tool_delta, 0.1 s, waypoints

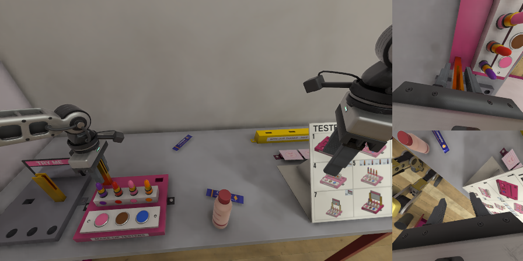R 275 241 228, 0 100 0, 52 0 85, 56. L -299 420 329, 0 100 0, 7 0 -100, 34. Base. Camera 494, 0 60 80, 100 0 0

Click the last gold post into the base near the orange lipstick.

R500500501500500501500 L500500480500500500500 B499500500
